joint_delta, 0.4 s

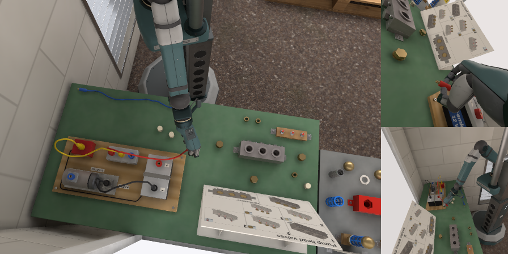R joints -89 44 107 -18 -18, 68 610 71, 19 19 -96, -23 96 14, 0, tips 17 35 105, 19 56 108, 6 45 63. Torso joints 700. Base. Camera 127 849 1174, -7 -29 -96, -97 23 1

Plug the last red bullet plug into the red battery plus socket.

R525497522318268500t504519489i504480486m500500500 B500500500
